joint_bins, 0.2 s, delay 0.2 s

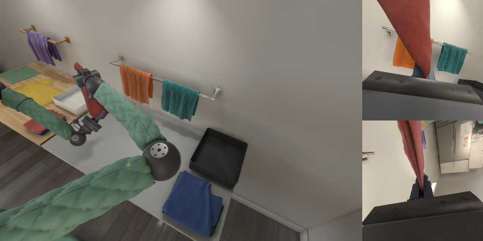R joints 99 39 -97 110 -127 1 -137, 793 101 524, 34 94 -8, -94 34 0, 7. L joints 79 34 -113 112 -50 -87 -63, 798 33 271, 90 -15 40, -17 -99 0, 4. Torso joints 737. Base. Camera 288 -693 1011, 66 26 -70, 45 -89 9

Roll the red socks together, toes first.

128 128 128 128 128 128 128 9 133 136 123 129 114 149 147 0 128 128 128 128
